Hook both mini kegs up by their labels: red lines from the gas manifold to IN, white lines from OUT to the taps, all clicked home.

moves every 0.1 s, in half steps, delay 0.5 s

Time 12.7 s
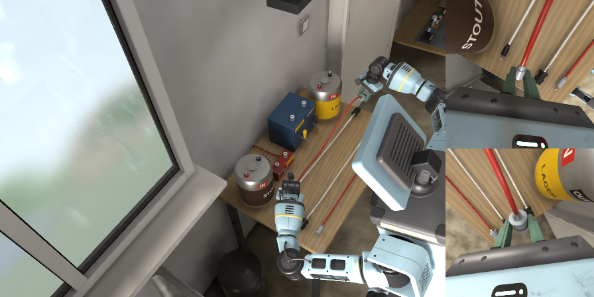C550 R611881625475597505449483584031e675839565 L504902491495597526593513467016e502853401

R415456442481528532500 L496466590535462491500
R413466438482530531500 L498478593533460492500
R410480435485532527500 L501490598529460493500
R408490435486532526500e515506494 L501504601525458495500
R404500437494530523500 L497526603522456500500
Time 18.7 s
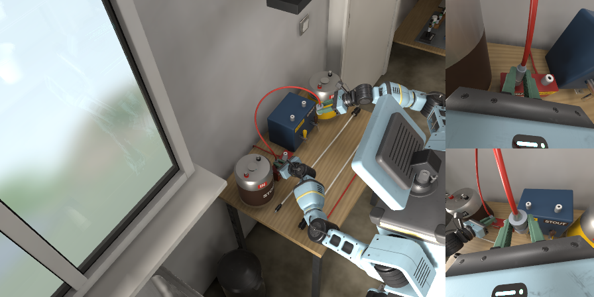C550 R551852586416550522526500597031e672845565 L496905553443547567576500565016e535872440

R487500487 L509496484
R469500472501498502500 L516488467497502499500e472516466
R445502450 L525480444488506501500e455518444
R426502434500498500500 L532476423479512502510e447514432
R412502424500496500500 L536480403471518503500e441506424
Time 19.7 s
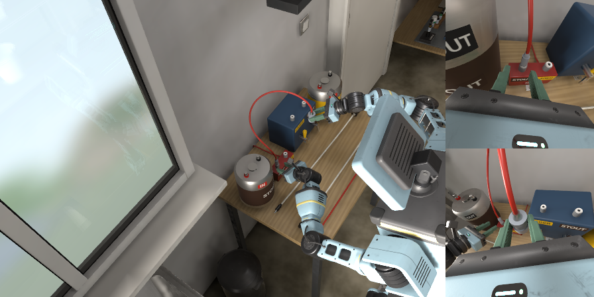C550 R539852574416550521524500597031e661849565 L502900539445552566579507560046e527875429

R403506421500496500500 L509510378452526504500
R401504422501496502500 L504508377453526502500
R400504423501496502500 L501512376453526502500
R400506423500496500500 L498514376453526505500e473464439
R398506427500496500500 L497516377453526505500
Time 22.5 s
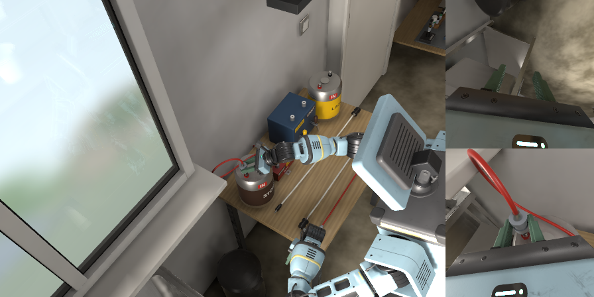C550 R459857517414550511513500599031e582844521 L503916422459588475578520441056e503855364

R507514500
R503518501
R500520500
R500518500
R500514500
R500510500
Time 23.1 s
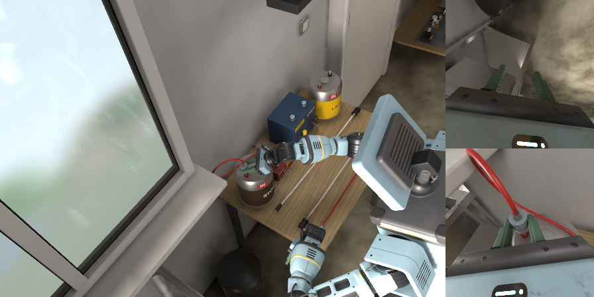C550 R460858517414550512513500599031e583845522 L503916422459588475578520441056e503855364

hold
hold
R498520501499500496500
R498530501498500494500
R498540501497500492500
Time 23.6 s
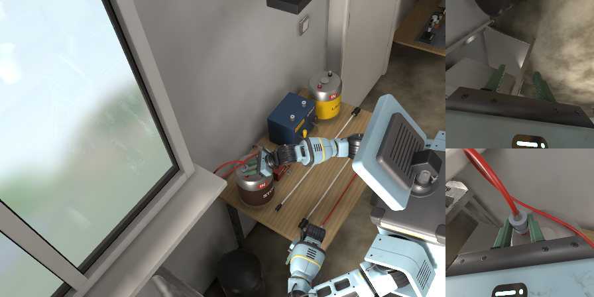C550 R461862517414550512513500599031e584848522 L503916422459588475578520441056e503855364

R498542501499500491500
R498554501498500489500
R498560501497502488500 L496502501
R498562501
R498552501498500487500
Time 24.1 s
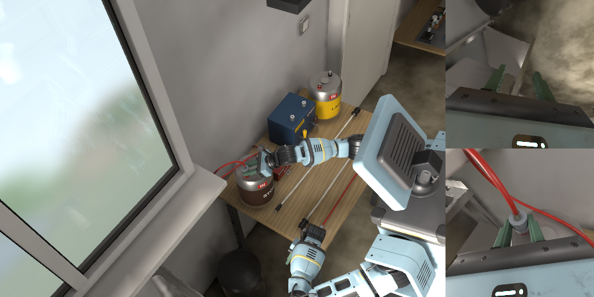C550 R461863517414550512513500599031e583848522 L503916422459588475578520441056e503855364

hold
hold
R498522501500500493500
R500496500501500497500e502492511
R500490500500500500500
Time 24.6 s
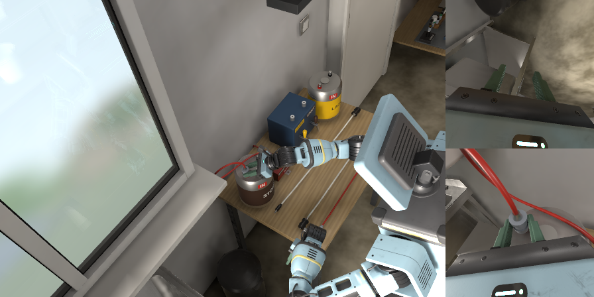C550 R461866517414550512513500599031e583849521 L504916422459588475578520441056e503855364

hold
hold
hold
R500494500501500502518
R500498500501500502522
hold
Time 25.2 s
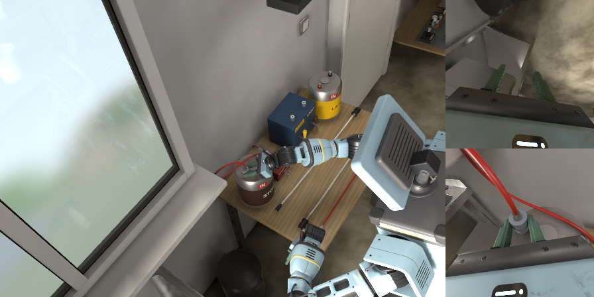C550 R461866517414550511513500599031e584849523 L503916422459588475578520441056e503855364

hold
hold
R504504499
R519498499
R539492500501498497500
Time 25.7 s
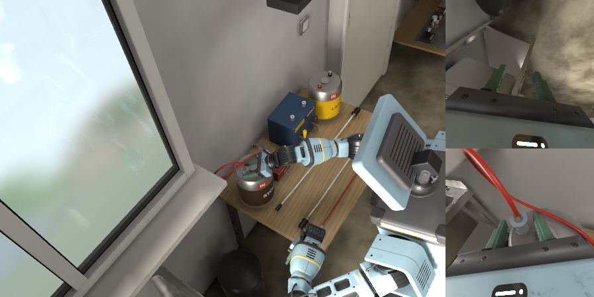C550 R461865517414550512513500599053e584848522 L503916422459588475578520441056e503855364

R570488501504496492500
R599488503509492484500
R618498510512488475500e564500577
R625510514515486468508e565488575
R629520519518484466500e566486569
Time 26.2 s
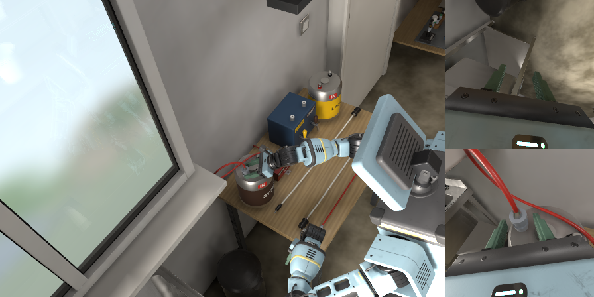C550 R462865517414550512513500599053e585849524 L503916422459588475578520441056e503855364

R628528522519482463500e566486562
R629530526518480462500
R627534528518480462500
R626540529519482463500
R625542531519482463500
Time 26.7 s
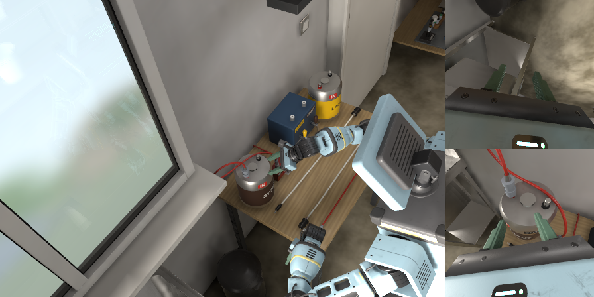C550 R492864520424564510503488599061e599851542 L503916422459588475578520441056e503855364

R626546533519482461500
R624546534518482462500e567486527
R623548535519482463500e567486525
R621550536519482463500e568490522
R619554538518482462500
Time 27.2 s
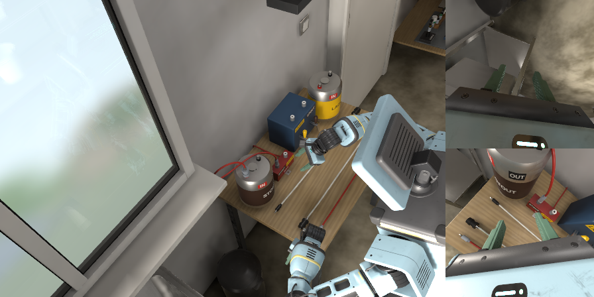C550 R525872527446583513481473594061e617848556 L503916422459588475578520441056e503855364

R618552539518482462500
R616556540519482463500
R615558541519484463500
R610560542519484463500
R606562542520482465500
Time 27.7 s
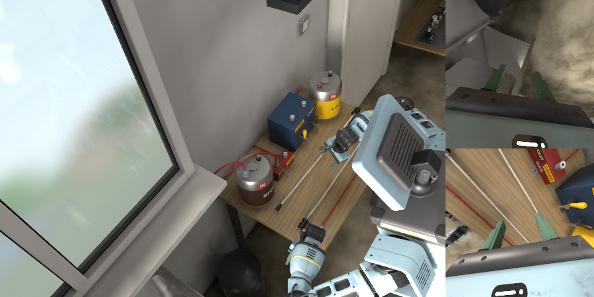C550 R557885537472594522456467584061e636846564 L503916422459588475578520441056e503855364

R596566542516484467500
R583568538514486471500e538506496
R556556530511490481500
R533538521508494487500
R516520509
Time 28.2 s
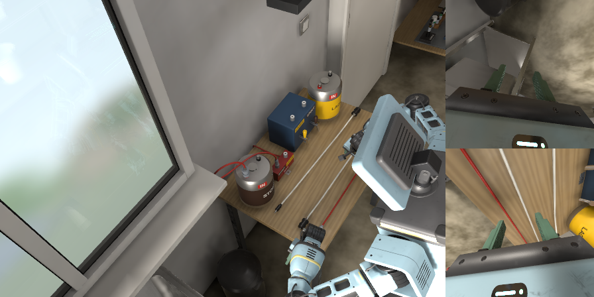C550 R588900548499593536433472569061e654846566 L503916422459588475578520441056e503855364

R504506502
hold
hold
B500499500
B500496500
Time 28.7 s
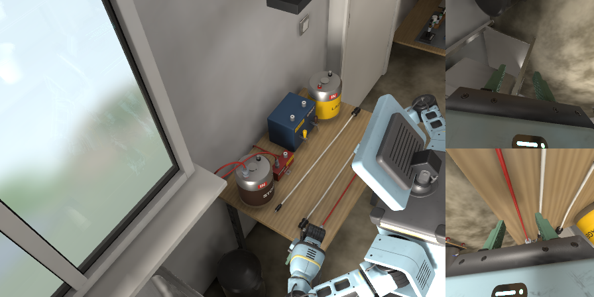C550 R603914556512588547422479560061e663848565 L503916422459588475578520441056e503855364

B500491500
B500486500
B500482500
B500479500
B500475500
B500471500
B500468500
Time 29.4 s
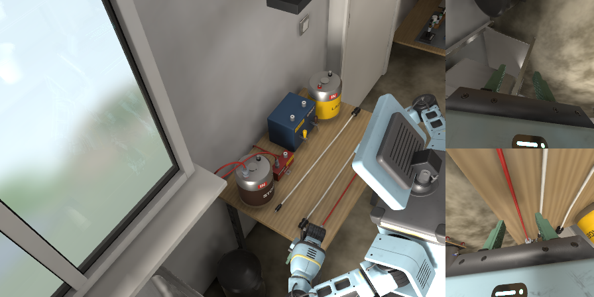C550 R605915557513587547422480559061e664848567 L504916423459588475578520441056e504855365

B500466500
B500464500
B500463500
B500462500
B500462500
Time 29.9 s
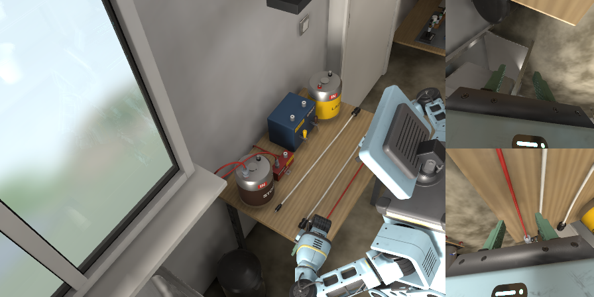C550 R612915567513587547422480559061e672848576 L511916433459588475578520441056e511855375

B500462500
B500463500
B500465500
B500467500
B500470500
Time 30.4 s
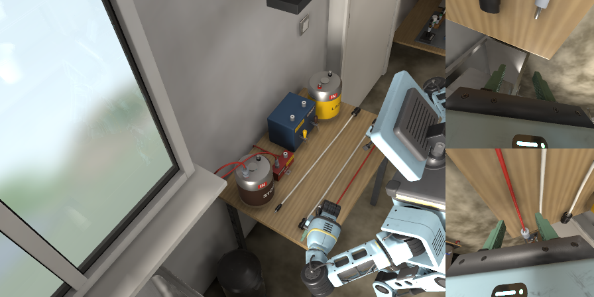C550 R624915582513587547422480560061e683848592 L523916449459588475578520441056e523855390

B500473500
B500476500
B501479500
B501483500
B500488500
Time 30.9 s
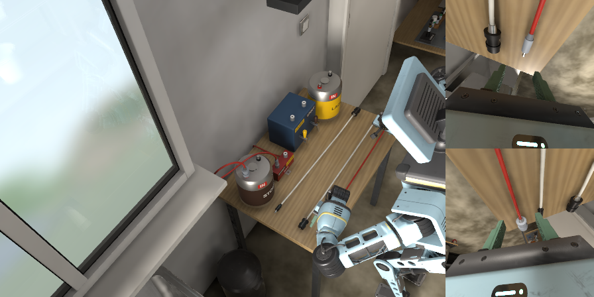C550 R636915598513587547422480560061e695848607 L535916464459588475578520441056e535855406

B500493500
hold
hold
hold
hold
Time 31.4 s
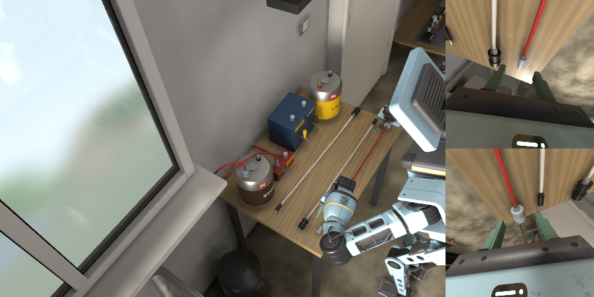C550 R643915608513587547422480560061e702848617 L542916475459588475578520441056e542855416

hold
R504510507498500497489 L494510494496500493482
R507522514496500493488 L484520487488502486477
R512536521493502490500 L477534480484502480500
R513542523492502491500 L474542476484502480500
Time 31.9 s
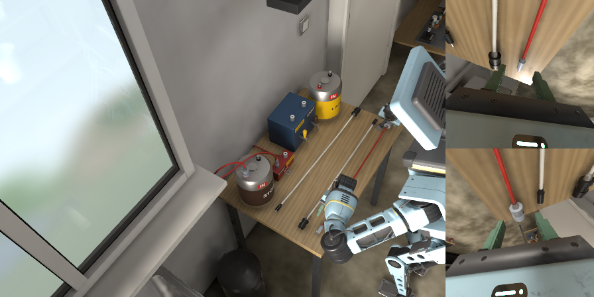C550 R644915609513587547422480560061e703848619 L543916476459588475578520441056e543855417

R512544518 L480546477488502486500
R509538513 L487542485
R507528507 L494530492499500498500
R503516505 L497516495
L497508499
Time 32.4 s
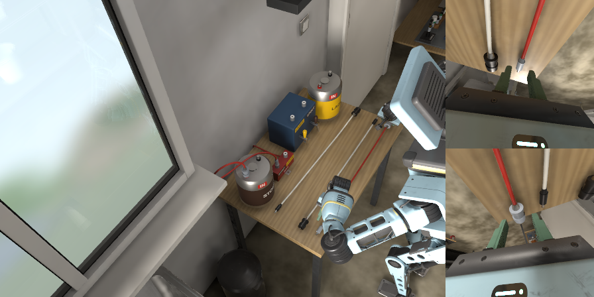C550 R645919612517588544422485560049e704849618 L540920473467589469579509439033e543855417

R500502500
hold
R500500500500500500460 L502498499500500500467
R500500500500500500460
R500500500500500500460 L500500500
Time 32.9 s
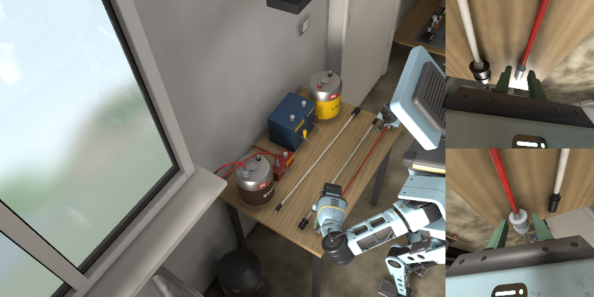C550 R648928616519589542422488561049e705852618 L537929469473589464579500439033e544857416

R500500500500500500490
R500500500500500500490
R500500500500500500490
hold
hold
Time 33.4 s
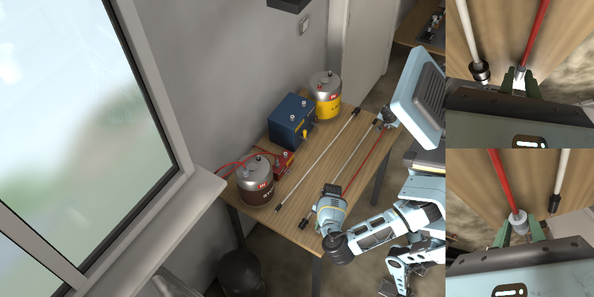C550 R648928616519589542422488561032e705852618 L537930469473589464579500439017e544857416

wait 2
R498484497496502505500 L501494502508498497500
R496466493490504514500 L503484505515496494500
R494440492482508524500 L507470507528492491500
R496418491478512532500 L509458510537488487500
R494404494474514537500 L506452513544486483500
R490398500472516541500 L504450517545484481500
R482398505471518539500 L498450526545482481500
R470396513471518539500 L491448537545482481500
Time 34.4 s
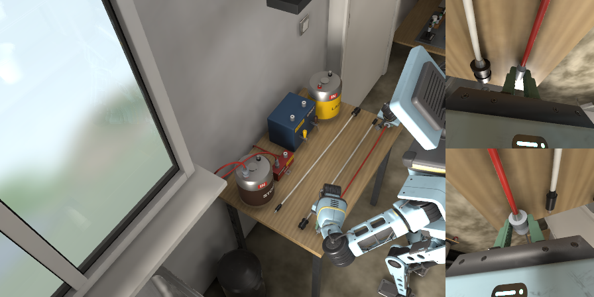C550 R647925615516591539423486562031e707850618 L537928470475592469580501440016e544856414

R457400522471520539500 L482448548545482481500
R449404527472520538500 L477450559545480481500
R438406533472522538500 L470452571544478483500e499488496
R426408538472522538500 L466452581544478483500
R415418535474522537500 L463456592542478484500
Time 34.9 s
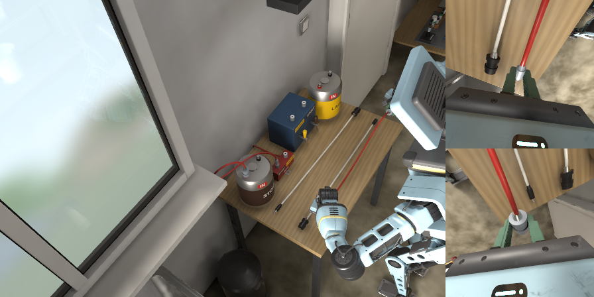C550 R645900614488598517438479576031e728836615 L538916474491599504588510454016e549847397

R405426535476524536500e459498518 L463462602541476482500
R400438531479528533500 L466468610538472484500
R394448528481530532500 L469472615535468488500
R393464524484534530500 L473480617535466491500
R390472523486536529500 L474484619533464492500
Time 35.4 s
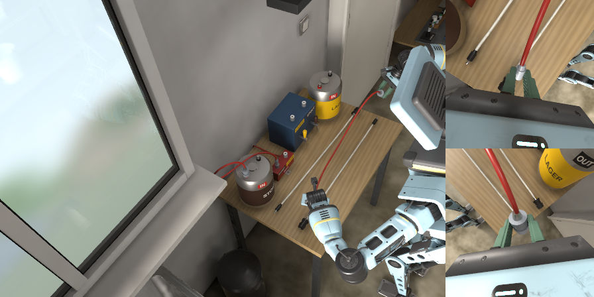C550 R630874621455589497461484591031e731831613 L532904491502590543596510476016e550843394

R390482523487536528500 L472490620529464493500
R391492528488536525500e426512512 L470496619527464494500
R393500534496536522500 L466502617522462497500
R396504539502536518500 L463506614517462503500
R403510539508538516500 L461508606512462511500
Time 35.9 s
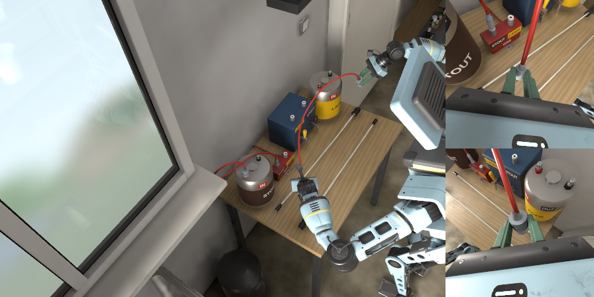C550 R603857629429571496489495599031e717832619 L523896521496570571600502504016e545852408

R416510537512536514500 L463512592509462513500
R439508527512528511500 L475510567506468513500e534542586
R463506517507520507500 L486506541504478509500e525524555
R486506507505512504500 L492502517
L498498504501496502500
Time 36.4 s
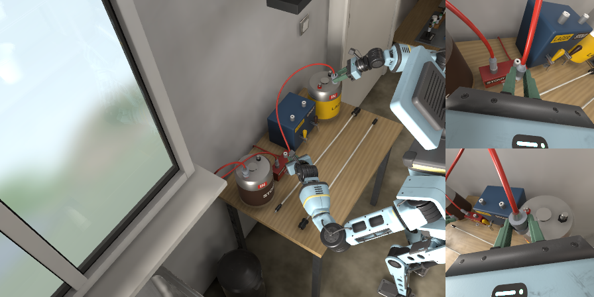C550 R574855637418554516522504598031e696836621 L514895553472553580593494536016e546867433

hold
hold
hold
R500500500
hold
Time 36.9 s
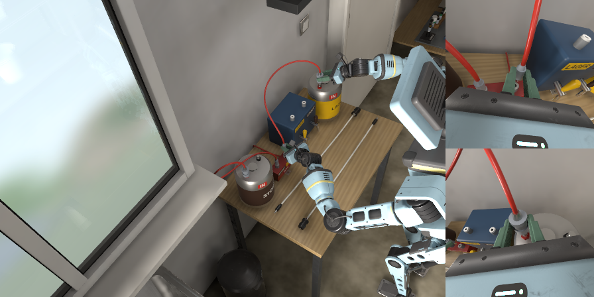C550 R560856644419545538543500590031e681841619 L508896568450544574583500556016e553876453

hold
R500506500 L500506500
R500512500 L502514499
R500518500 L503522498
R500520500 L502524496501500502500
